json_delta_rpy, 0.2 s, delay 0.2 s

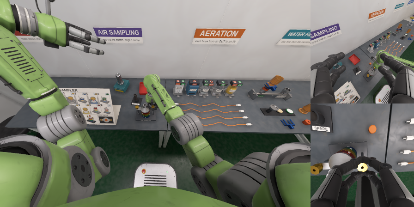R 528 33 136, -1 0 -100, -2 -100 0, 0, tips 18 -4 146, 18 5 146, -18 7 148, -18 -1 144. L 517 251 595, 62 -54 -57, -66 -75 0, 85, tips 18 50 147, 18 -50 147, -18 -50 147, -18 50 147. Base. Camera 105 4 785, 57 2 -82, 3 -100 0

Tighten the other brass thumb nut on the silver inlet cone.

{"right": {"grip": 0.04, "thumb": {"thumb_x": 0.1, "thumb_y": -23.3, "thumb_z": 8.1}, "index": {"index_x": 0.0, "index_y": 31.1, "index_z": 13.1}, "middle": {"middle_x": 0.0, "middle_y": 31.7, "middle_z": 14.1}, "ring": {"ring_x": 0.0, "ring_y": -29.9, "ring_z": 12.9}}}
